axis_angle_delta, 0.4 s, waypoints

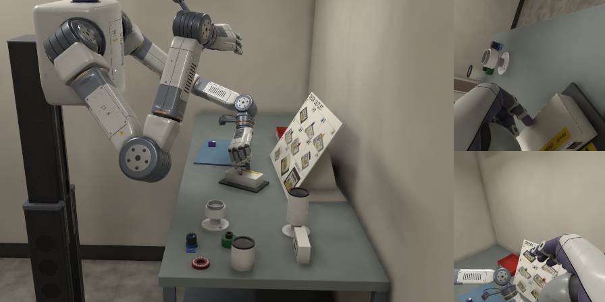R 401 -67 494, -20 75 -63, 84 46 29, 96, tips 15 -12 123, 21 106 124, 4 106 125, -13 107 122, -28 104 102. L 502 156 57, 30 -18 -94, 50 87 0, 21, tips 14 -22 124, 15 -72 125, 6 -44 74, -10 -40 66, -22 -39 59. Base. Camera 447 -1429 700, 0 94 -34, 100 1 2

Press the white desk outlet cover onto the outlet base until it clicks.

right position: 0.4 0.0 -0.1; rotation: -0.08 1.00 0.00 0.2
left position: 0.0 0.0 1.1; rotation: 0.64 0.74 0.22 0.3; gripper: 3.5; thumb: 0.2 1.0 0.1; index: 0.1 -0.8 0.0; middle: 0.0 0.0 0.0; ring: 0.0 0.0 -0.1; little: 0.0 0.0 0.0
base: 0.0 -0.1 0.0
